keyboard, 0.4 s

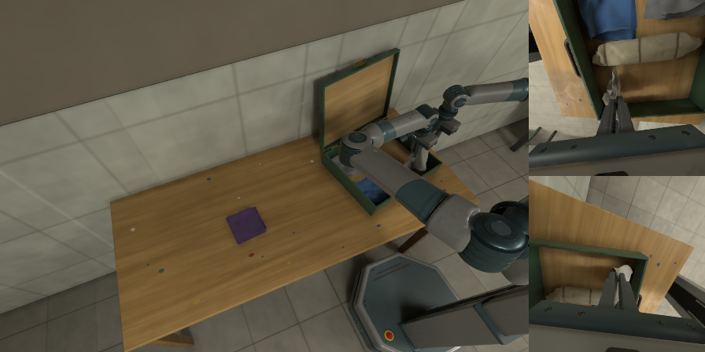R 698 1021 799, -3 99 -13, 53 -10 -84, 9. L 633 1021 759, 27 96 6, -52 9 85, 6. Base. Camera 1168, -3 84 54, 100 4 0

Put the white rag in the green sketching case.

R> a21 f19 w32 k1 l1 x2 L> a21 f19 w32 k2 e1 l1 x2
